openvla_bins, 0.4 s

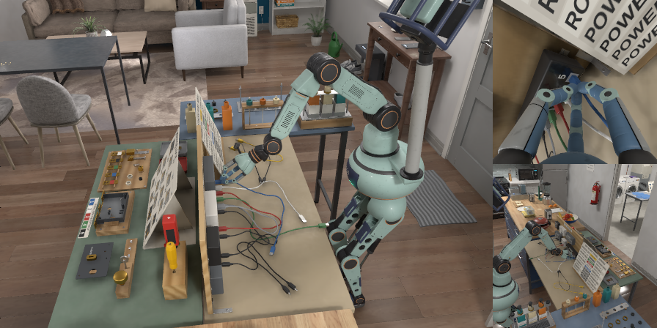R -95 58 1710, -80 55 25, 59 61 52, 2, tips 0 -3 146, 8 8 148, -8 8 149. Base. Camera 1965, -2 -82 -57

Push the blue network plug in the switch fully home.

140 128 129 128 128 127 6 128 118 129 135 132 130 120 134 130 128 128 128
